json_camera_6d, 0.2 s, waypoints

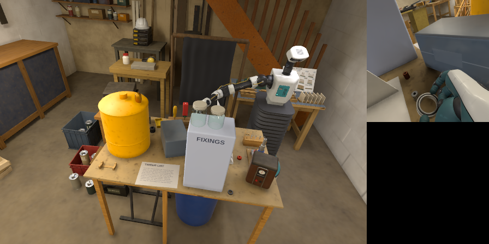R 143 68 1587, 46 88 -11, -78 35 -51, 25, tips 16 19 107, 16 74 107, 7 45 62, -10 43 56, -22 42 51. Base. Camera 1038, 5 -82 -57
{"arm": {"position": [0.143, 0.068, 1.587], "rotation": [0.415, -0.323, -0.850, -0.784, 0.347, -0.515], "gripper": 0.025, "thumb": [0.016, 0.019, 0.107], "index": [0.016, 0.074, 0.107], "middle": [0.007, 0.045, 0.062], "ring": [-0.010, 0.043, 0.056], "little": [-0.022, 0.042, 0.051]}, "base": [0.000, 0.000, 0.000]}

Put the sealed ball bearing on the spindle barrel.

{"arm": {"position": [0.149, 0.052, 1.581], "rotation": [0.390, -0.382, -0.838, -0.771, 0.362, -0.524], "gripper": 0.010, "thumb": [0.017, 0.027, 0.104], "index": [0.017, 0.067, 0.105], "middle": [0.007, 0.045, 0.062], "ring": [-0.010, 0.043, 0.056], "little": [-0.022, 0.042, 0.051]}, "base": [0.000, 0.000, 0.000]}
